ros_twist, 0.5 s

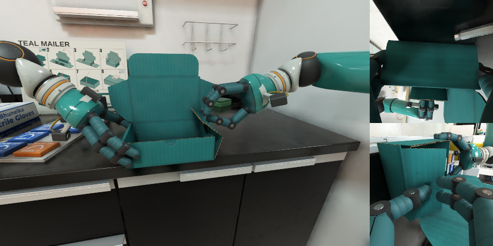R 518 -79 83, -7 91 -41, -11 41 91, 5, tips 0 -8 139, 12 14 143, -12 13 143. L 501 93 32, 8 -74 -67, 99 11 -1, 107, tips 0 62 146, 12 -62 147, -12 -62 147. Base. Head -3 20. Camera 200 -6 182, 94 -5 -34, -6 -100 0

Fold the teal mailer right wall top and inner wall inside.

right_twist: {linear: {x: 0.000, y: -0.005, z: -0.033}, angular: {x: -0.16, y: -0.06, z: -0.02}}
right_gripper: {position: 0.033}
right_thumb: {thumb_x: 0.000, thumb_y: -0.058, thumb_z: 0.024}
right_index: {index_x: 0.000, index_y: 0.023, index_z: 0.010}
right_middle: {middle_x: 0.000, middle_y: 0.024, middle_z: 0.010}
left_twist: {linear: {x: 0.000, y: 0.000, z: 0.000}, angular: {x: 0.00, y: 0.00, z: 0.00}}
left_gripper: {position: 0.092}
left_thumb: {thumb_x: 0.000, thumb_y: 0.000, thumb_z: 0.000}
left_index: {index_x: 0.000, index_y: 0.000, index_z: 0.000}
left_middle: {middle_x: 0.000, middle_y: 0.000, middle_z: 0.000}
cmd_vel: {linear: {x: 0.000, y: 0.000}, angular: {z: 0.000}}
head: {pan: 0.00, tilt: 0.00}
